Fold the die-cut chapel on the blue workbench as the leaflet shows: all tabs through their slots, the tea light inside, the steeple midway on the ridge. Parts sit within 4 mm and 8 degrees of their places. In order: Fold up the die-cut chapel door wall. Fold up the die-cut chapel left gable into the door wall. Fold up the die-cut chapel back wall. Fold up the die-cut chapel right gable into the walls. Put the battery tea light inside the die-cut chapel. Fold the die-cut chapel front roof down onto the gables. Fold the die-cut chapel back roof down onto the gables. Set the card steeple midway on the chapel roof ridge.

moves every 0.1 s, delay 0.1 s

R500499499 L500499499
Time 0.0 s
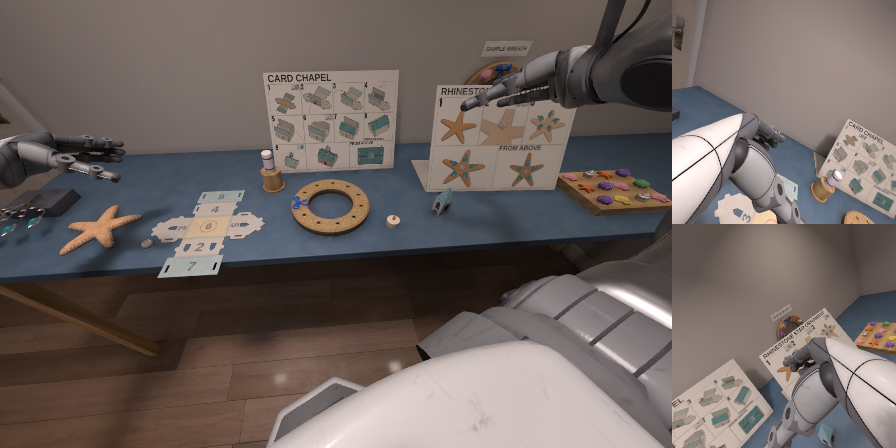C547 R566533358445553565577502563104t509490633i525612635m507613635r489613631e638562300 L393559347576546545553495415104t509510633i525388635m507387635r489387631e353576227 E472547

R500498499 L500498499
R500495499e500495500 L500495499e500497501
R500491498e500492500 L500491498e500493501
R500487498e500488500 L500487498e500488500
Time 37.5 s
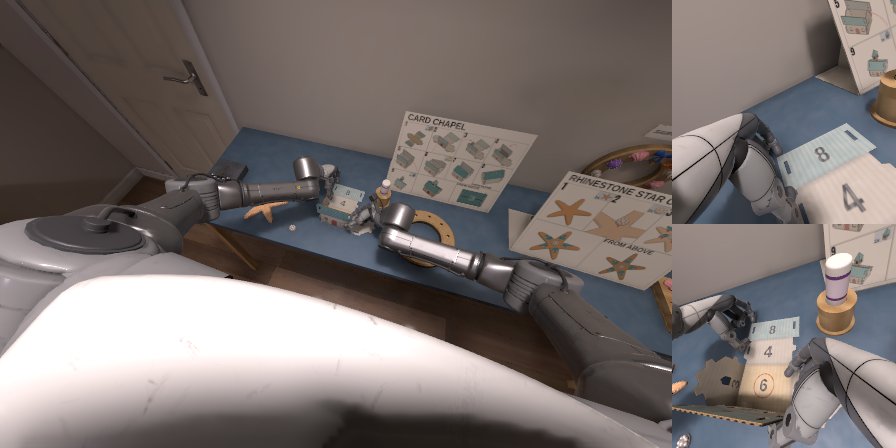C561 R513683356420560497535550579043t512511630i516591632m507547580r489543571e603615274 L500691399522597491465499406029t514482622i517420623m507453580r489456571e417610327 E518561

Lt501488499i502510497m500500498r500500498
Lt502475495i504521491m500500496r500500497
Ri496516498 Lt503465491i505529486r500500497
Lt503466491m500500496r500500497
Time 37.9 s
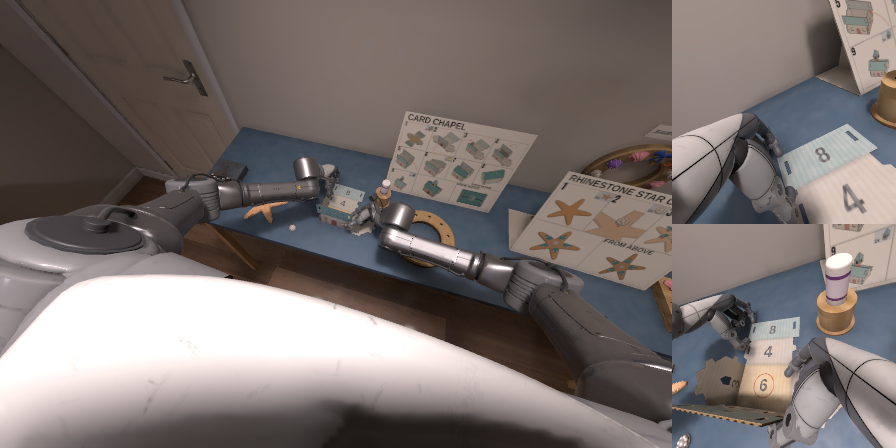C561 R513683356420560497535550579042t512511630i516591632m507547580r489543571e603615274 L500691399522597491465499406029t514483623i517421624m507453578r489456569e417610327 E518561

Lt503466489i506530485m500500497r500500497
Lt503466489m500500497r500500497
Lt503466489m500500497r500500497
Ri496516499 Lt504466489m500500497r500499497
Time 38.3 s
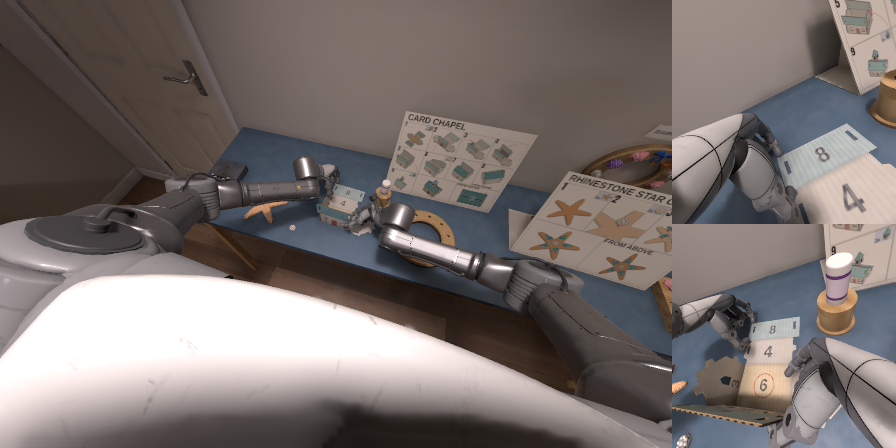C561 R513684356420559497535551579043t512511630i516591631m507547580r489543571e603615274 L500691399522597490465499406029t514482623i517421624m507453574r489456565e417610327 E518561

L499503499501500499500t503466489m500500497r500499497
L499500498503500499500t503466489m500500497r500499497
L499496497507500498500t503466489m500499497r500499498
L499490495514500495500t503467489
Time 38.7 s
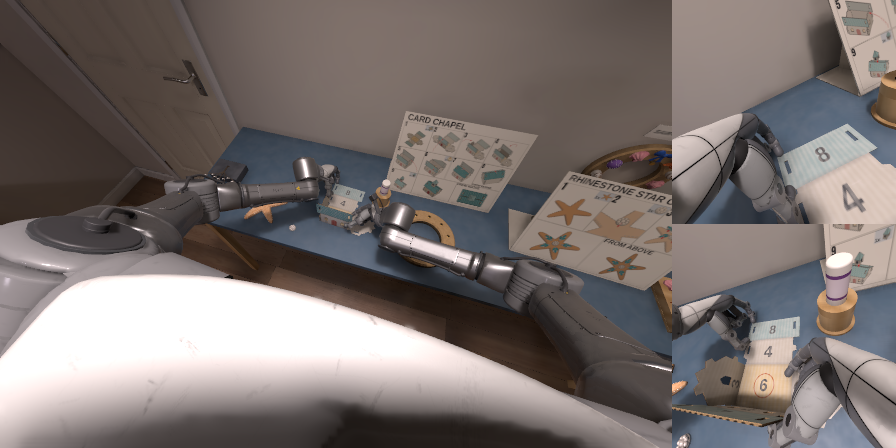C561 R513684355420559497535551579042t512511630i516591632m507547580r489543571e603615274 L500690398523597493465502406029t514482623i517421624m507453570r489455562e415612323 E518561

L499484493520501493500t503467489r500498499
L498482490524500492500t503466489i505531485m500499499
L498481489526500491500t503466488
Ri495516499 L497485488524500492500t504467488
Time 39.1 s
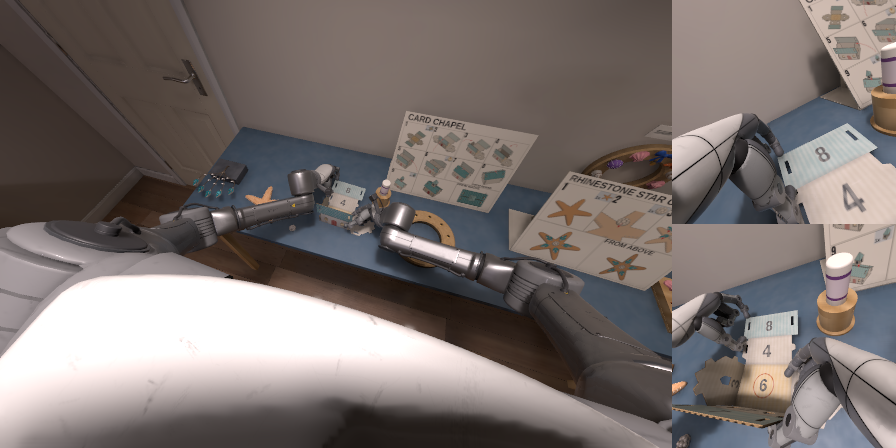C561 R514684355420560497535551579042t512511630i516591632m507547580r489543571e603615273 L500683397532592522467532411028t514481623i522420625m507451568r489453560e414628301 E518561

L495490488521500493500t504468488i499532483
L495496491513500496500t504468488
Ri495516499 Lt505468488
L501499500t505467488i502531484
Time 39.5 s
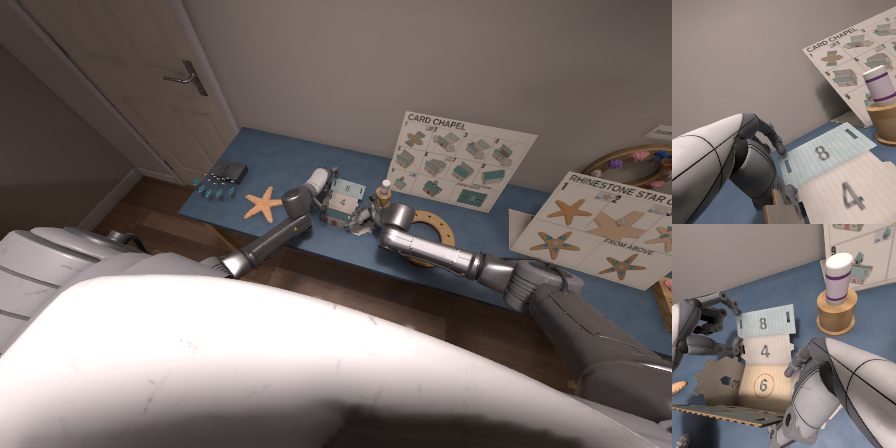C561 R513683356420559497535550579043t512511630i516591632m507547580r489543571e603615274 L498679394538582543470555422029t514481623i519421624m507451568r489453560e423639283 E518561

Ri496516499 Lt503467488
Lt503467488
Lt503468489
Lt503468489
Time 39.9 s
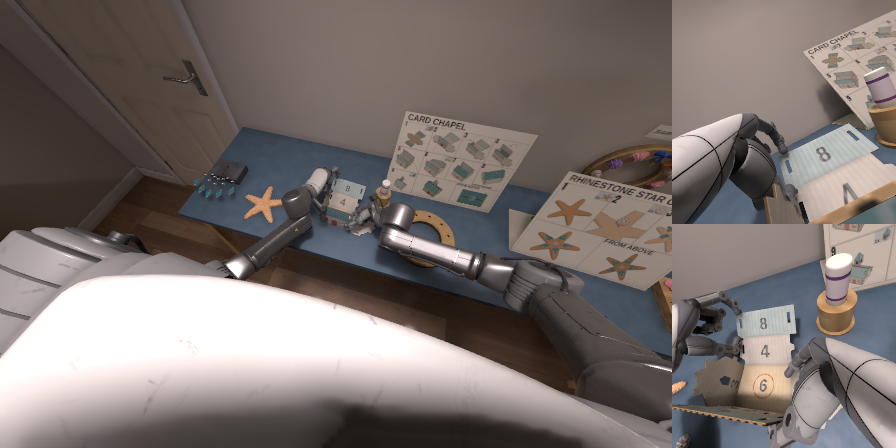C561 R513684355420560497535550579042t512511630i516591632m507547580r489543571e602615274 L498678394539581544472555422028t515480623i526421625m507451568r489453560e425639281 E518561

L500499500500500500500t504468489
Lt504468488
L500500499t505468488
Lt505468488
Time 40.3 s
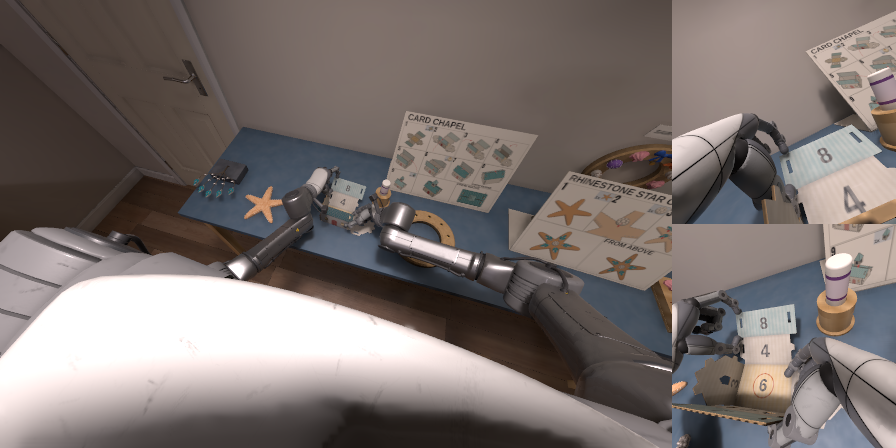C561 R513683356420560497535550579042t512511630i516591632m507547580r489543571e603615274 L499678395539581544474556421028t515480623i527422625m507451568r489453560e426640281 E518561

L500499500500500500500
hold
hold
hold
Lt507469490
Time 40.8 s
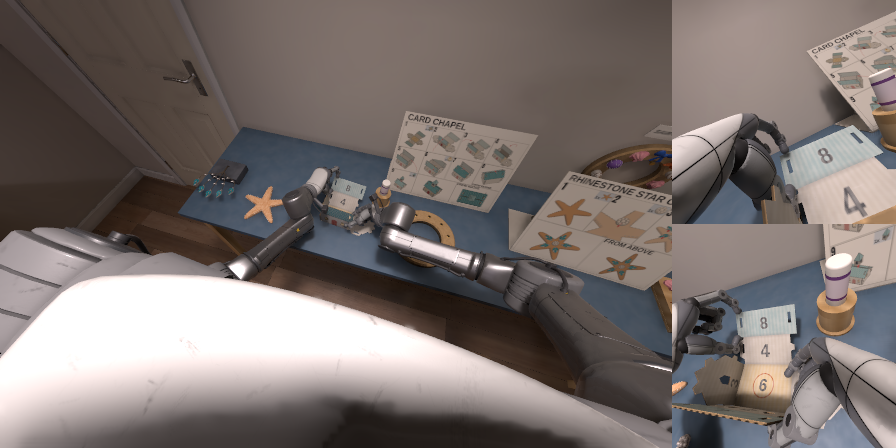C561 R513683356420560497535550579042t512511630i516591632m507547580r489543571e603615274 L499678395539581544474555421028t514480623i527422625m507451568r489453560e426640281 E518561

Lt503484497i495518493
Lt500500501i500500501
L499503503493503500500i501499501
L495510508482503498500t500499500i502498501
Ri496516498 L490516511474502496500t500501500i500498500m500501502r500501502
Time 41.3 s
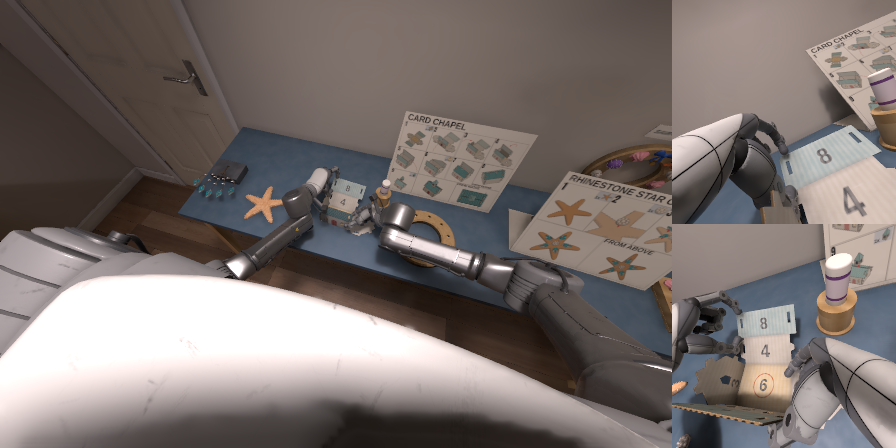C561 R513683356420559497535550579043t512511630i516591632m507547580r489543571e602615274 L499679396541584537472550418028t514481624i527422626m507451568r489453560e417634292 E518561

L489518509472507498500t500502500i495496500m500501506r500502505
L491516506474513499500t500502500i493495500m500501506r500501506
L490513504477515500500t500502500m500500507r500501506
L492508503479514501500i496497500m500500506r500501505
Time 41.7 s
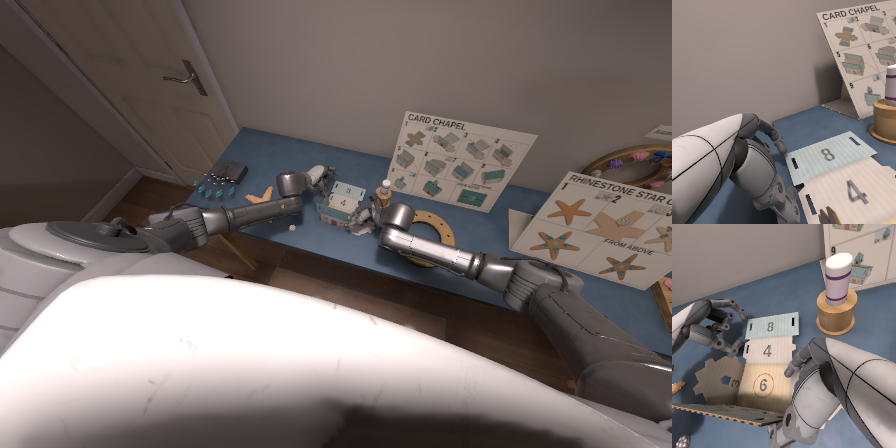C561 R514684355420560497535551579042t512511630i516591632m507547580r489543571e603615273 L496688397546589498462518409031t514482624i521417626m507452573r489455566e407609322 E518561

L494505502481512501500i497499500m500501505r500502504
L498502501485510500500
L505498498489509499500
Ri496517499 L508492493493506497500t499502501
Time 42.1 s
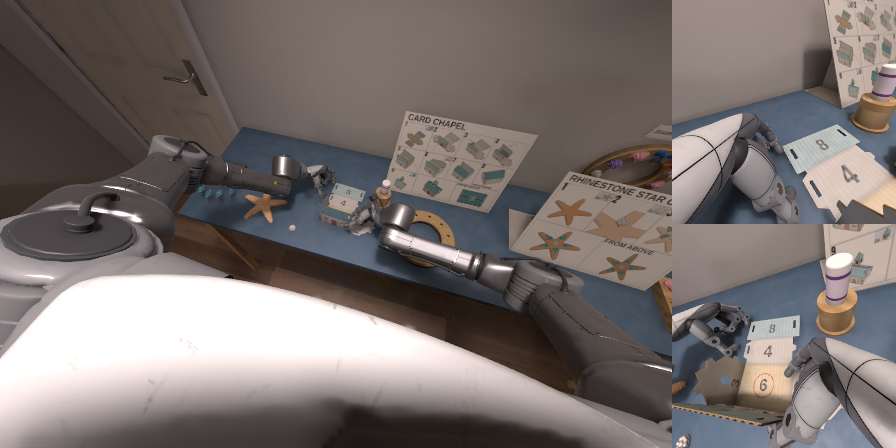C561 R513684355420560497535551579042t512511630i516591632m507547580r489543571e603615273 L494690396544584470447497415032t514483624i518416626m507453579r489457570e417589341 E518561

L503485490497501495500
L498482483500497492500
L494479477501495491500i500500501
L491479472502497492500
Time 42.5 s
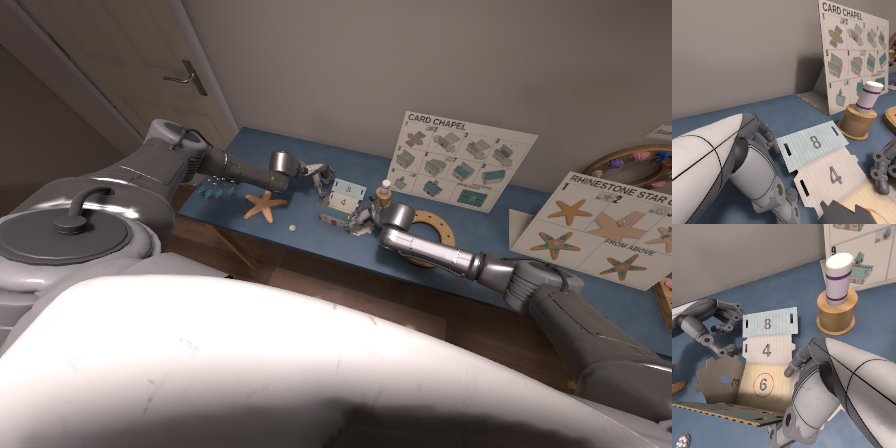C561 R513684355420560497535551579042t512511630i516591632m507547580r489543571e603615273 L495683391552579467447499415033t514484625i517415626m507453579r489457571e406588336 E518561

L490484470503501495500
L490490470504504497500i500501500
L491496473505505499500
L492498478504506501500i500502499
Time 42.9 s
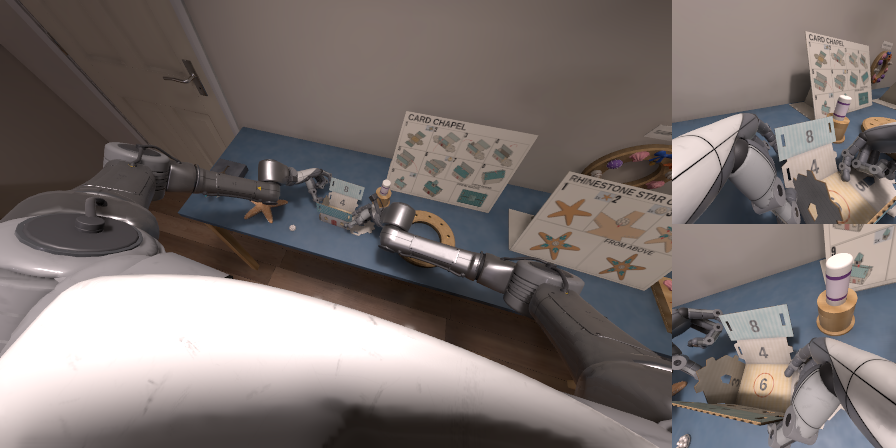C561 R514684355420560497535551579042t512511630i516591632m507547580r489543571e603615274 L491677379556577470446506416034t514484625i517414627m507453579r489457571e393591326 E518561

L494499484503506502500
L496499489502504502500i500503499
L497499492
L499498493
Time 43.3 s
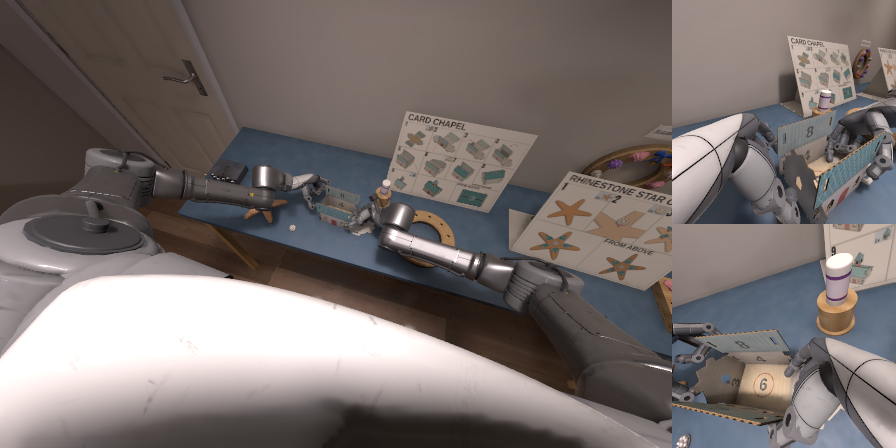C561 R514684355420560497535551579042t512511630i516591632m507547580r489543571e603615274 L488677373551580470441508420034t514484625i517415626m507453579r489457571e390589325 E518561

L499499494t500499500
hold
L500499497
L501499498
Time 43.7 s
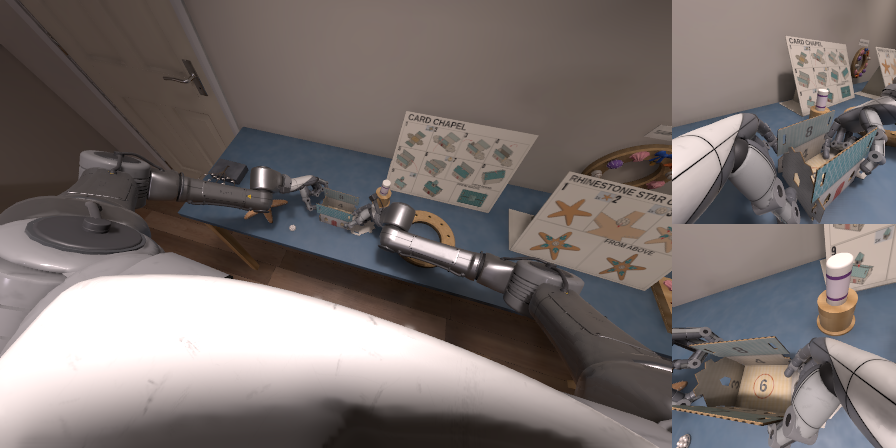C561 R514684355420560497535551579042t512511630i516591632m507547580r489543571e603615274 L488677371552580470441508420033t514483625i516414626m507453579r489457571e389590324 E518561

Li501503500
hold
R502503495502500497500t501503497i499501497 L497499501503501500500
R503498492508498490500t501505495i499496495 L491499505507502500500i501503500
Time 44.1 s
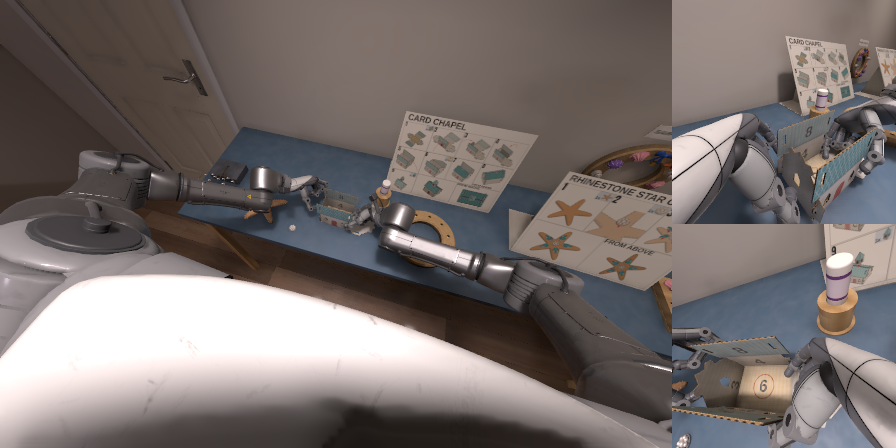C561 R514684355421561498536548580042t513512630i516592631m507547580r489543571e603616272 L487677371551581471440509420032t514483625i517416626m507453579r489457571e388590323 E518561

R507493489510496482500i500494495 L487497505509502499500i500501500
R513489489509494475500t500507499i501491500m500500499 L486493499510503498500i499498500
R519492490506492470500t501519497i503481497m500500497r500500497e506482519 L487488490510503498500m499500501r500500501
R523497493504491468500t500500499i500500499m500499500r500499500e503477526 L490484482510502499500
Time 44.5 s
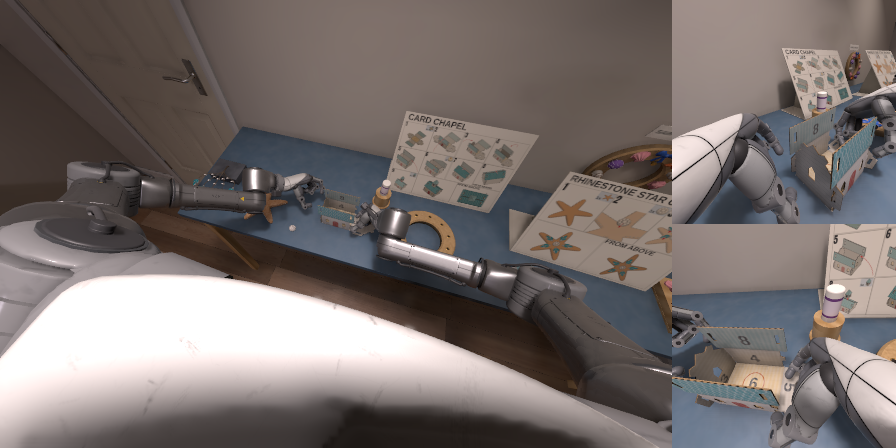C561 R520682351447585502541524588026t515522626i517580628m507547579r489544571e605614273 L481674371552583480437522425032t514483625i517416626m507453579r489457571e382591316 E518561

R528503496504491467500t499503500i500496498m500500499r500500499e498480524 L496485480510502499500
R533508498503491467500t499494499i499505498m500500502r500500502e495484521 L505489484510503498500
R527508500502493474500t500497498i500503498e494489516 L513493488510503498500
R514504500501496487500t499494499i499507500r500500501 L516495491510503498500
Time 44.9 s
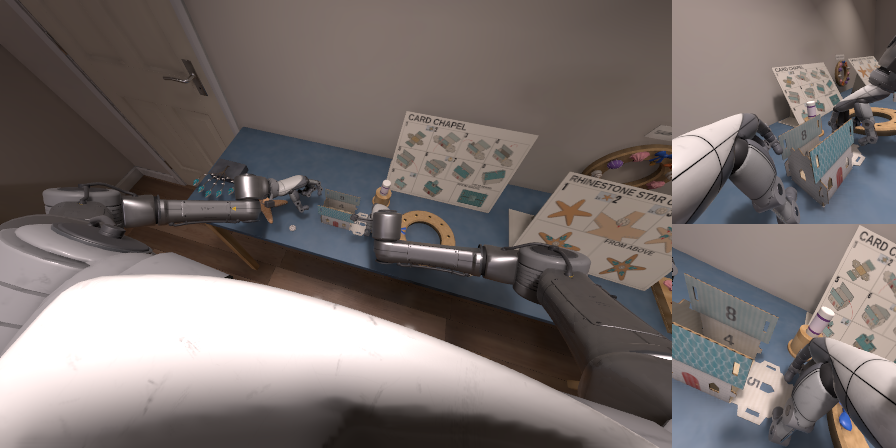C561 R534685350488599502536502593027t515521624i517580624m507547580r489543571e604608281 L482669366553584491435534432033t514483625i516415626m506453580r489457571e378597305 E518561

L513497494507502499500
hold
L503499498501500499500
hold
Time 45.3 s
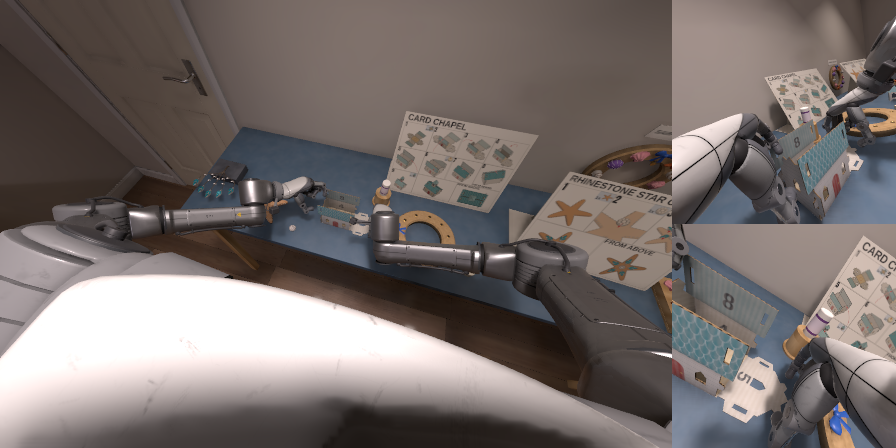C561 R535685350491600502535501594034t514516624i516585625m507547580r489543572e604607281 L485668364554584496434539435033t514483625i516415626m506453580r489457571e379601302 E518561

hold
L500499499
hold
R502500499 L500498498
hold
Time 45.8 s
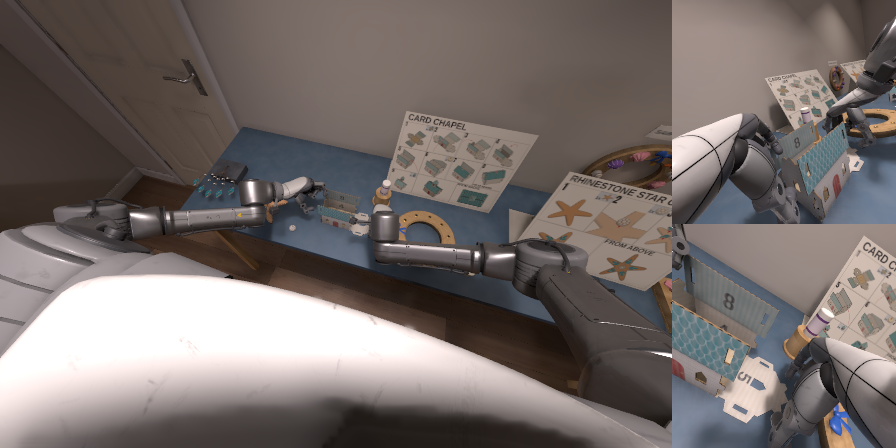C561 R535685350491600502535501594034t514516624i516585625m507547580r489543572e604607281 L485668364554584496434539435033t514483625i516415626m506453580r489457571e379601302 E518561

hold
hold
R503506500500498499500 L502503496500498500500
R506512500500496499500 L504507493500496500500
R505512500 L503509494
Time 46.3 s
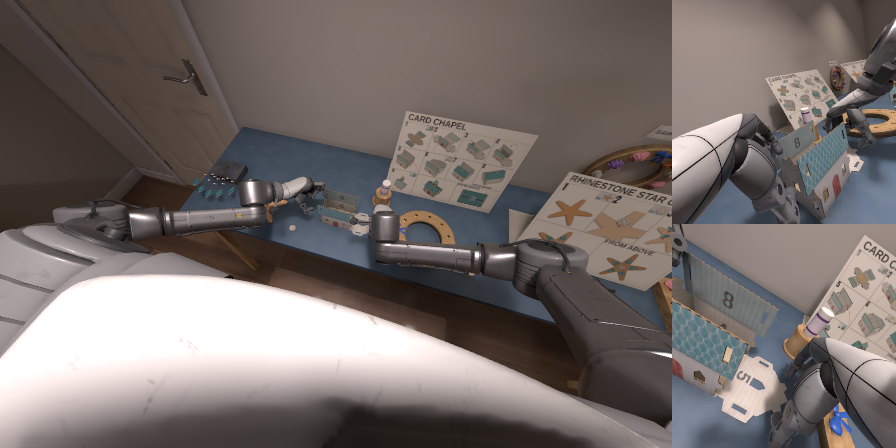C561 R536688350492600502533501594034t514516624i516585625m507547580r489543572e604608281 L486669363554584497436539434033t514483625i516415626m506453580r489457571e380604299 E518561

R502509499 L501507497
R500506499 L501505499
R500505499 L500504499
Ri500500501
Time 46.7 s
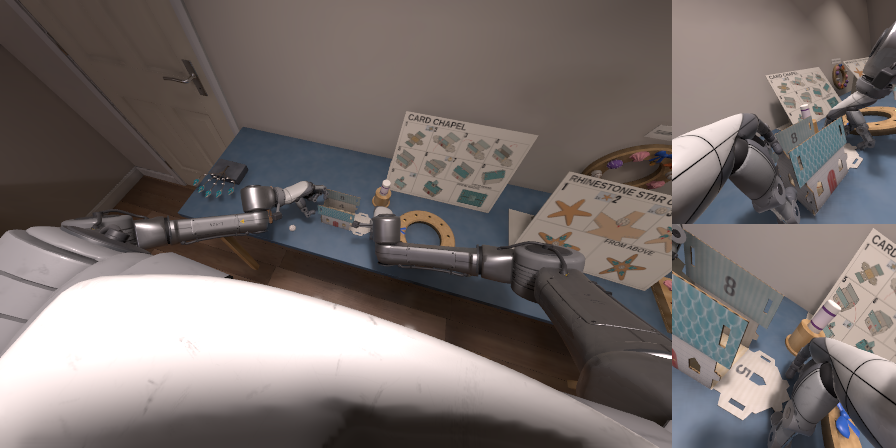C561 R537691351492600502531500595034t514516624i516585625m507547580r489543572e603609281 L486672363555584498437540433033t514483625i516415625m506453580r489457571e380606298 E518561

R500505498t500501501 L501503499
Ri501501502
Li499501501
Rt501503499i501498499
Rt501506498i501494498 Li499501502
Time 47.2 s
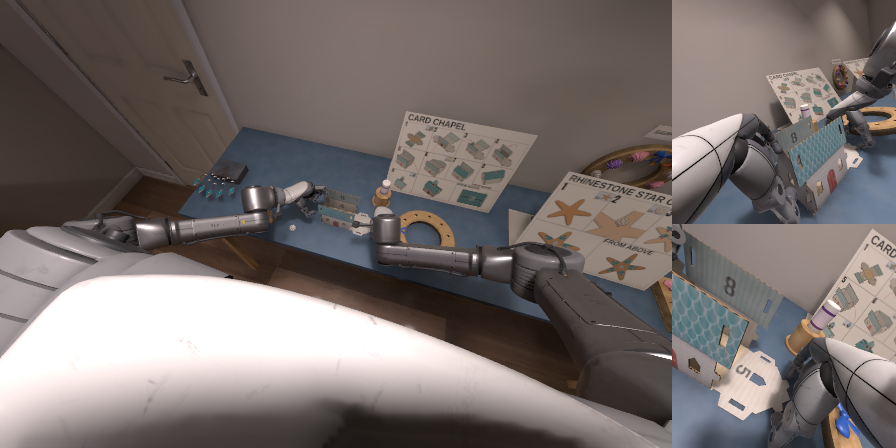C561 R537690351492600502531500595034t514516624i516585625m507547580r489543572e603609281 L486672364555584498437540433033t514483625i516415625m506453580r489457571e381607298 E518561

Rt502509498i501491498 Lt500501500
Rt502511499i501489500
Rt499498501i500495501
Rt500503500i501496499m500500498r500500499 Li500500501
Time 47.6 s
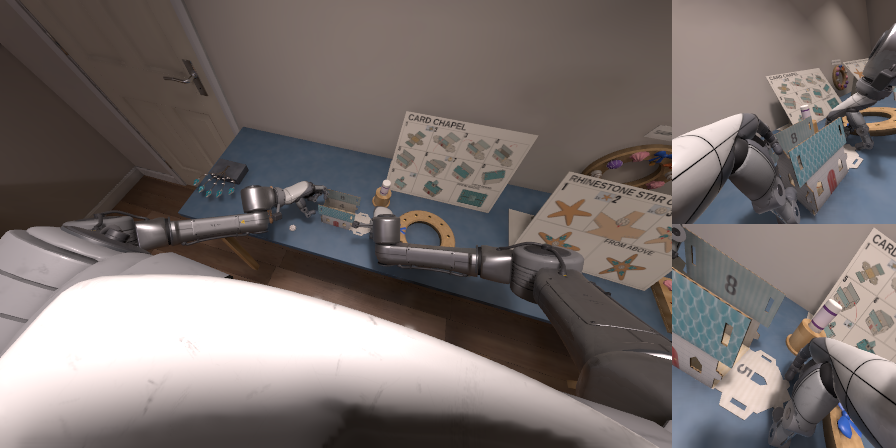C561 R537691351492600502531500595026t515521623i517579624m507547580r489543572e603609281 L486672363555583498437540434033t514484625i516415626m506453580r489457571e381607298 E518561

Rt500505499i501494498m500500497r500501497
Rt500507498i501493498m500500497r500500497
Rt500508498i501492498m500500497r500500497
Rt500509499i501491498r500500498
Rt500510499i501490498m500500498
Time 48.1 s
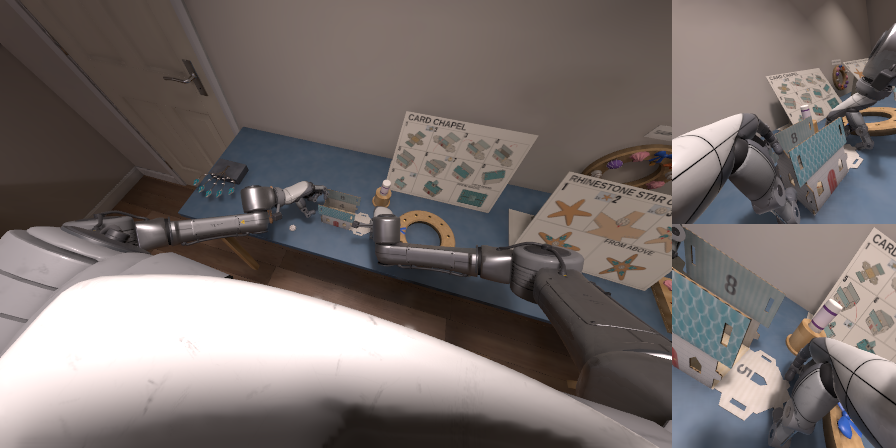C561 R537691351492600502531500595027t515520622i517579623m507547576r489544567e603609281 L486672363555583498437540433033t514484625i516415626m506453580r489457571e381607298 E518561

R500502498t501510499i502489498r500501499
R500499498499500499500t501511498i502488497m500500499
R499494498499500497500t501512498i502487497m500500499r500500499
R497486500498500493500t501513497i502486496r500500499e493490515
R494479501497500490500t501514497i502485495m500500499 Li499500501
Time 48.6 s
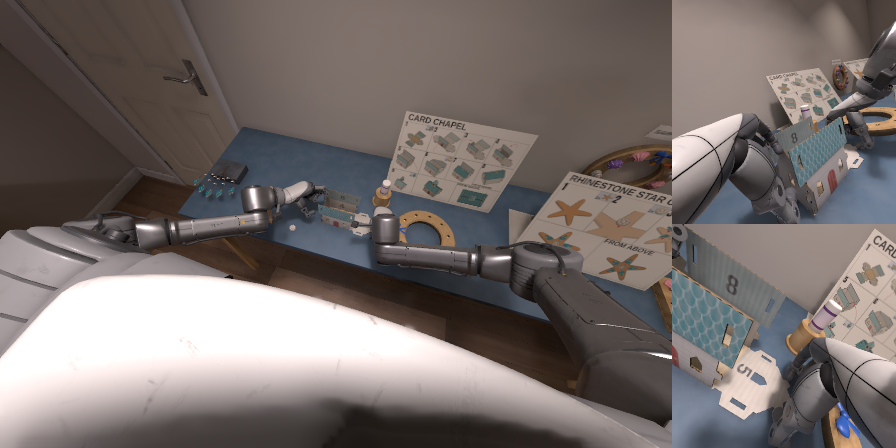C561 R537689351495600501531500595026t515521623i517579624m507547575r489544566e602607283 L486671363555583498437540433033t514484625i517415626m506453580r489457571e380607298 E518561

R491477502496500488500t501515497i502484495m500500499
R489478503495500487500t501516496i503484494r500500499
R487480503496500488500t501517496i503483494m500500499
R487484503497500490500t501518496i503482494
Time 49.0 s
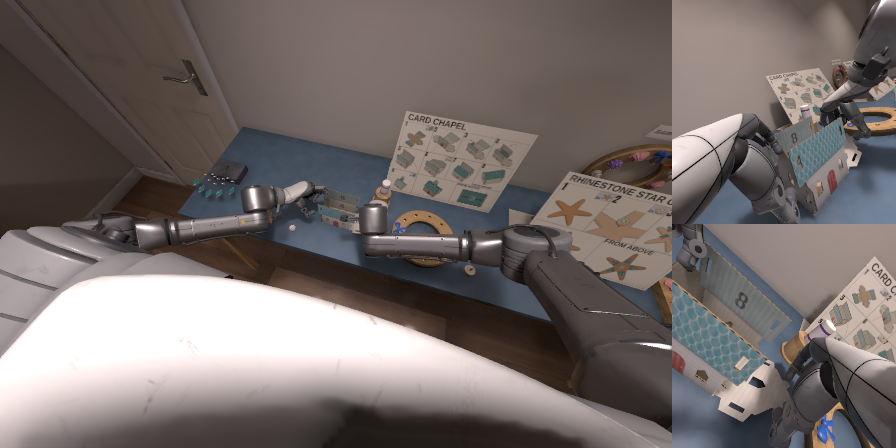C561 R534680352513599495532500595026t515521623i517578624m507547574r489544565e594603292 L486671363555583498437540433034t514484625i516415626m506453580r489457571e380607298 E518561

R492490502498500494500t501518495i503481493m500500499
Rt501519495r500501499 Li499500500
Rt501520495i503480492
Rt502521495i504479492m500500499
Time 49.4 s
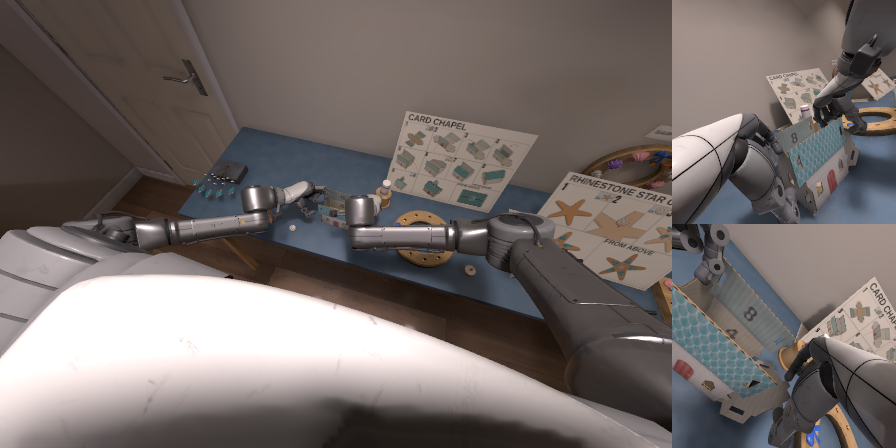C561 R532677352521598493532500595026t515521623i517578624m507547573r489545564e590602294 L486672363555583498437540434034t514484625i516414626m506453580r489457571e381607298 E518561

Rt501516496i503484494 Li500501501
Rt500505499i501494498
Rt500499500i500501500m500500501
hold
R500500499t500498500i500502500
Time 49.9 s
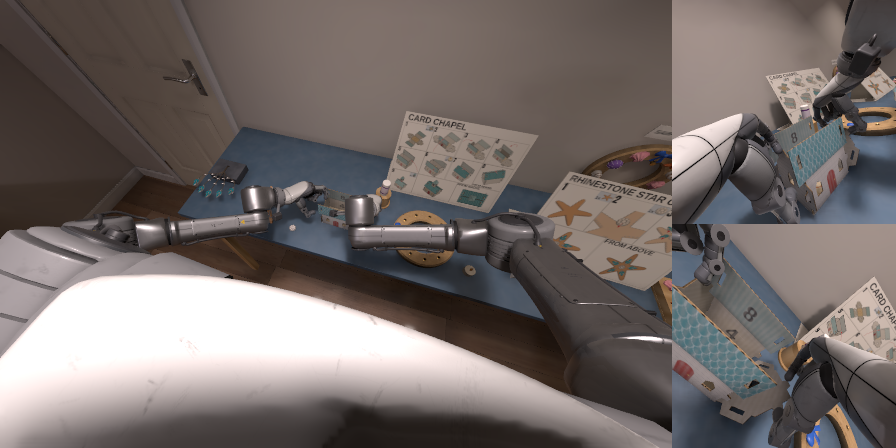C561 R531677352520598493532500595026t515520623i517579624m507547572r489545564e590602294 L486672363555584498437540433034t514484625i516414626m506453580r489457571e381607298 E518561

Rt499497501i499504500m500500502r500499502
Rt499496502i499506502m500500504r500499504
Rm500500505r500499505
R502501498501501501500t500499501m500500505r500499505 Li500502501
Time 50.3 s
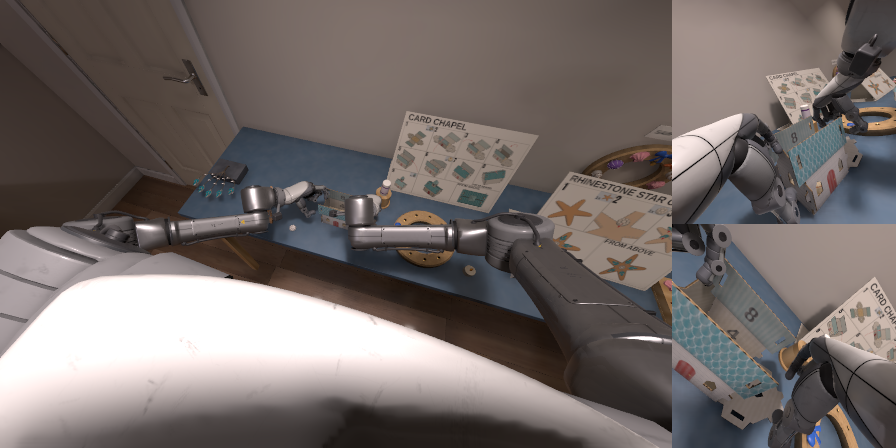C561 R531677352520598493532500595033t514517624i516584625m507547576r489544567e590602294 L486672363555584498437540433034t514484625i516414626m506453580r489457571e381607298 E518561

R507507493507507505500e508508490
R513514488514513509500m500500502
R516518487518518510500
R515519489519521510500
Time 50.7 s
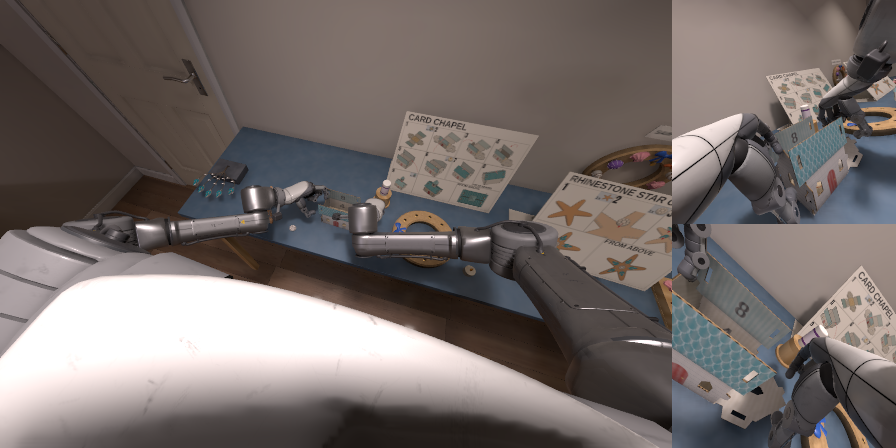C561 R535681350512599504544491589033t514517625i516585626m507547580r489543571e595609286 L487671363555583498437540433034t514484625i516415626m506453580r489457571e381607297 E518561

R510518494516516509500
R507516500512509508500e500513485
R506509509508502506500
R505500514506496504500
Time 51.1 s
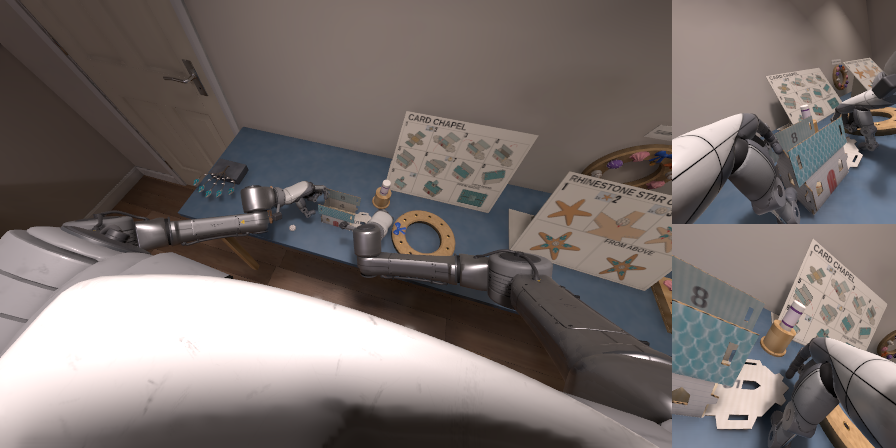C561 R538688350501597523563481575033t514517625i516585626m507547580r489543571e595616279 L486672363555583498437540433034t514484625i516414626m506453580r489457571e381607298 E518561

R502491512507491506500
R499484508509488510500
R493478507511486515500e528487494 Li499502501
R489475508512485518500e527488493
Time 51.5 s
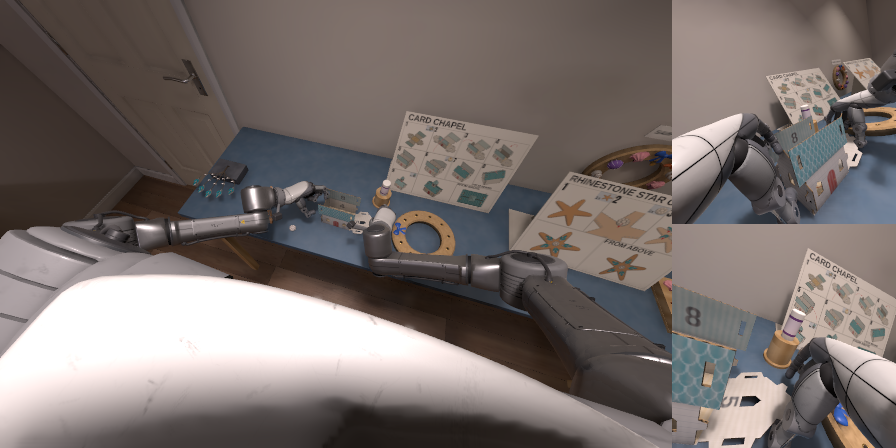C561 R537684355487593533554479581034t514516625i516585626m507547580r489543571e604612277 L486672363555583498437540433034t514484625i516415626m506453580r489457571e381607298 E518561

R485477510512486521500e520494490
R482482512511489521500 Li500503500
R483487512509494518500e498513485
R486492511507498515500e490521483
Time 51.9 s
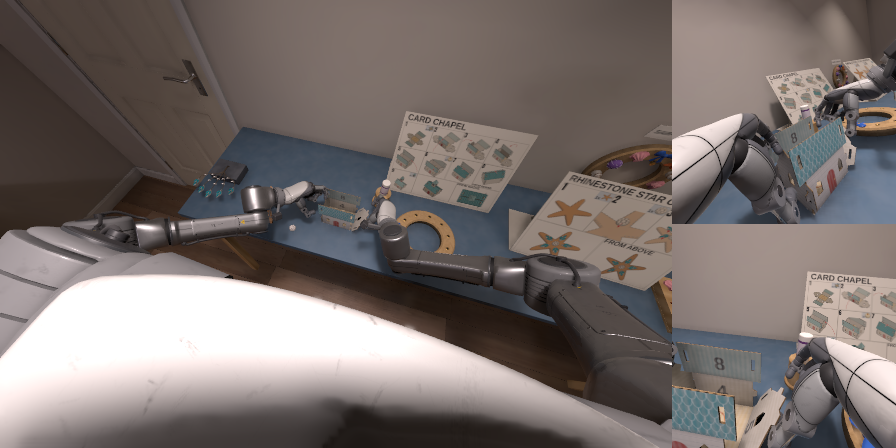C561 R529675361456579543546478586034t514516625i516585626m507547580r489543571e608613272 L486672363555584498437540433033t514484625i516415626m506453580r489457571e380607298 E518561

R488495508504500509500e489516490 Li500502500
R489496505
R491497503
R493499502
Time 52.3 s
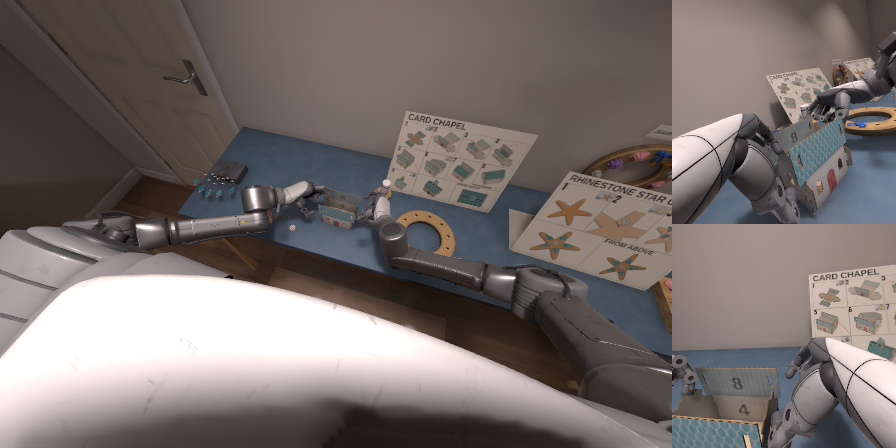C561 R523673365448572546547480586034t514516625i516585626m507547580r489543571e604617270 L486672363555584498437540433034t514484625i516415626m506453580r489457571e380607298 E518561

R494499501
hold
R504497497
R515494493t499498501e514494495 L501501498i501500502
